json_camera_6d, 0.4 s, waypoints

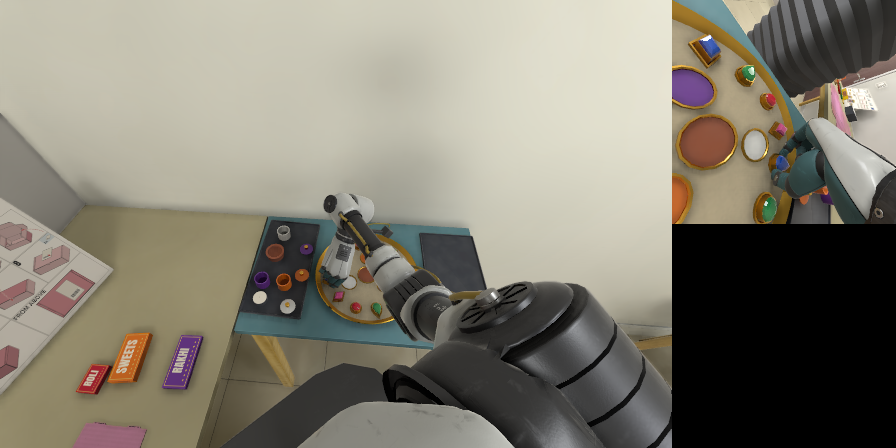R -10 157 843, -34 57 75, -12 76 -63, 11, tips 15 28 124, 15 62 125, 7 45 63, -11 43 56, -22 42 51. Base. Head -36 50. Camera 1547, 0 -64 -77
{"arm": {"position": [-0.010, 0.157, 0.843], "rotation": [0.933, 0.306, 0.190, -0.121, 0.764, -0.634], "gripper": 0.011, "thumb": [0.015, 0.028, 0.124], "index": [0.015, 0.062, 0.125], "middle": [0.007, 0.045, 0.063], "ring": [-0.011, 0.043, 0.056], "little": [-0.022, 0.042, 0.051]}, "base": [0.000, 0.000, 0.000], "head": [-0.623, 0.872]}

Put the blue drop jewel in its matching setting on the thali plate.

{"arm": {"position": [-0.011, 0.156, 0.841], "rotation": [0.933, 0.305, 0.188, -0.122, 0.764, -0.633], "gripper": 0.019, "thumb": [0.015, 0.021, 0.124], "index": [0.015, 0.070, 0.125], "middle": [0.007, 0.045, 0.064], "ring": [-0.011, 0.042, 0.057], "little": [-0.022, 0.042, 0.051]}, "base": [0.000, 0.000, 0.000], "head": [-0.623, 0.872]}
